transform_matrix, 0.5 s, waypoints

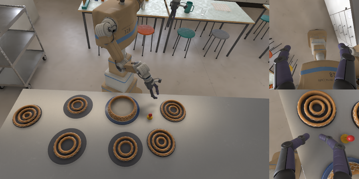R 515 -392 92, 57 1 -82, 7 -100 4, 24, tips 0 -21 146, 0 20 146. L 399 71 413, 1 0 -100, 0 -100 0, 126, tips 0 75 146, 0 -74 147. Base. Camera 606 -1122 994, -22 60 -77, 90 43 8
right matrix: 0.822 0.067 0.566 0.515 0.077 -0.997 0.007 -0.392 0.565 0.038 -0.824 0.092; gripper: 0.024; thumb: 0.000 -0.021 0.146; index: 0.000 0.020 0.146
left matrix: 1.000 0.000 0.012 0.399 0.000 -1.000 -0.003 0.071 0.012 0.003 -1.000 0.413; gripper: 0.126; thumb: 0.000 0.075 0.146; index: 0.000 -0.074 0.147
base: 0.000 0.000 0.000

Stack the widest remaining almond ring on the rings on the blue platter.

right matrix: 0.770 0.308 0.558 0.633 0.290 -0.949 0.124 -0.314 0.568 0.067 -0.821 0.059; index: 0.000 0.021 0.146
left matrix: 1.000 0.000 0.011 0.399 0.001 -1.000 -0.003 0.071 0.011 0.003 -1.000 0.413
